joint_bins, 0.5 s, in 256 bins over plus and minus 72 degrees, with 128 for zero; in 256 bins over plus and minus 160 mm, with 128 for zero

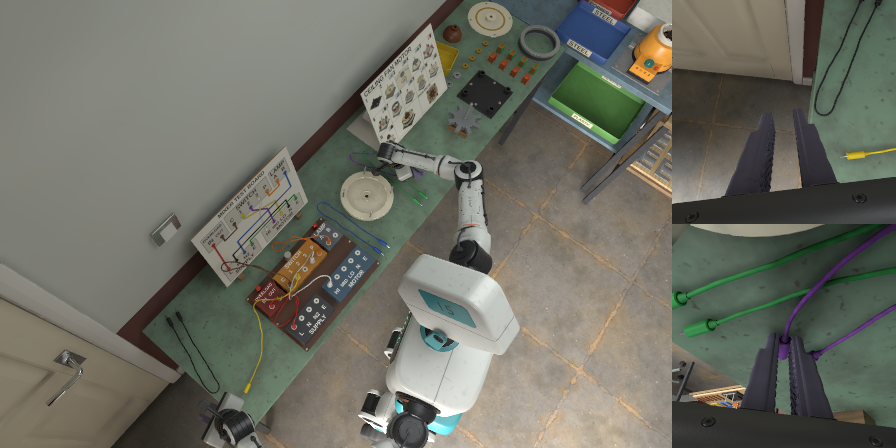R joints 41 72 -62 70 61 -92 -40, 289 -664 17, -44 -35 -83, 63 -78 0, 12. L joints 89 74 -91 105 72 -63 36, 552 398 193, 50 1 -86, 0 -100 0, 20. Torso joints 386. Base. Camera 245 379 1825, 12 -37 -92, -91 -41 5

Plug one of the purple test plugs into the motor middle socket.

131 133 131 134 129 124 128 0 128 128 128 128 128 128 128 41 128 128 128 128
